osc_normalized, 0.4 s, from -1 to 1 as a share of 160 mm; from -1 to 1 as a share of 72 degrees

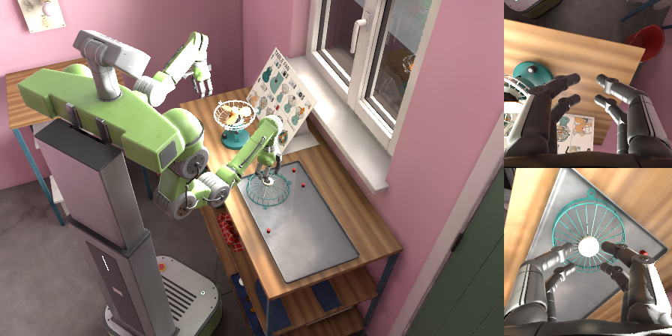R 457 -277 99, 0 0 -100, 100 -2 0, 40, tips 18 -28 146, 18 28 146, -18 28 146, -18 -28 146. L 666 194 171, 0 0 -100, 45 89 0, 23, tips 18 19 146, 18 -20 147, -18 -20 146, -18 19 146. Base. Camera -628 -888 1486, 57 36 -74, 53 -85 0

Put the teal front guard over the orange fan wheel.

[0.011, 0.010, -0.005, 0.000, 0.000, 0.000, 0.37, 0.000, 0.000, 0.000, 0.000, 0.000, 0.000, 0.000, 0.000, 0.000, 0.000, 0.000, 0.000, 0.000, 0.000, 0.000, 0.000, 0.000, 0.000, 0.64, 0.000, 0.000, 0.000, 0.000, 0.000, 0.000, 0.000, 0.000, 0.000, 0.000, 0.000, 0.000, 0.000, 0.000, 0.000]
